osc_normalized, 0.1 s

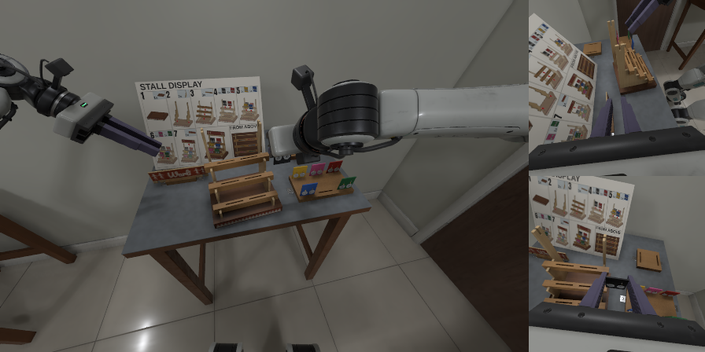R 528 -43 979, 71 19 -68, 26 -97 0, 47. L 544 301 972, 15 -69 -70, -98 -22 0, 20. Base. Head 1 44. Camera 152 1 1247, 72 1 -69, 1 -100 0

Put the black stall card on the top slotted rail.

[0.004, 0.148, 0.029, -0.002, 0.007, 0.010, 0.44, 0.000, 0.000, 0.000, 0.000, 0.000, 0.000, 0.69, 0.000, 0.000, 0.000, 0.000, 0.000]
